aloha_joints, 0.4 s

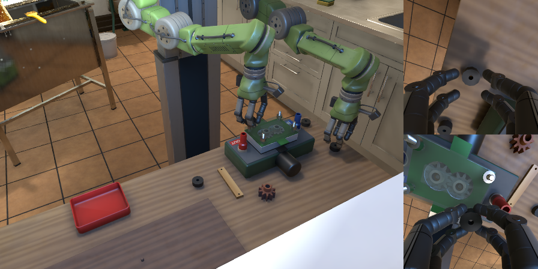R joints -22 -27 96 37 131 133 -143, 453 -53 995, 0 -1 -100, 43 -90 1, 8, tips 19 -12 146, 18 12 145, -18 13 146, -18 -11 145. L joints 1 5 65 21 36 -112 145, 574 203 909, 0 0 -100, 33 -94 0, 34, tips 18 25 147, 18 -25 146, -18 -25 147, -18 25 147. Torso joints 794. Base. Camera 1087 -517 1548, -71 34 -61, 45 89 -3
[0.010, 0.092, 1.134, 0.374, 0.635, -1.951, 2.537, 0.27, 0.018, 0.025, 0.147, 0.018, -0.025, 0.146, -0.018, -0.025, 0.147, -0.018, 0.025, 0.147, -0.376, -0.477, 1.674, 0.638, 2.283, 2.315, -2.495, 0.06, 0.019, -0.012, 0.146, 0.018, 0.012, 0.145, -0.018, 0.013, 0.146, -0.018, -0.011, 0.145, 0.794, 0.000, 0.000, 0.000]

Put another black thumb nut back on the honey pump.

[0.011, 0.115, 1.050, 0.375, 0.593, -1.863, 2.493, 0.27, 0.018, 0.023, 0.147, 0.018, -0.024, 0.146, -0.018, -0.023, 0.147, -0.018, 0.024, 0.147, -0.374, -0.438, 1.546, 0.788, 2.209, 2.424, -1.776, 0.00, 0.019, -0.006, 0.143, 0.018, 0.004, 0.142, -0.018, 0.004, 0.142, -0.018, -0.004, 0.142, 0.794, 0.000, 0.000, 0.001]
